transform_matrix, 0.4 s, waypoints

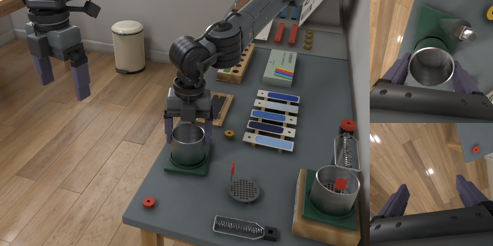R 506 19 245, 0 0 -100, 0 100 0, 94. L 329 203 78, 0 0 -100, -49 87 0, 79. Base. Camera 898 552 603, -68 -43 -59, -54 84 1
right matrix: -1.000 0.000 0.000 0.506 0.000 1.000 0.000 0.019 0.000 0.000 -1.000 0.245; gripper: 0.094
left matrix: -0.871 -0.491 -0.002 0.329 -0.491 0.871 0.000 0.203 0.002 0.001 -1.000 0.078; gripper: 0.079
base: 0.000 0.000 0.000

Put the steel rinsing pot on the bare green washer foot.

left matrix: -0.870 -0.493 -0.003 0.329 -0.493 0.870 -0.001 0.203 0.003 0.001 -1.000 0.066; gripper: 0.094
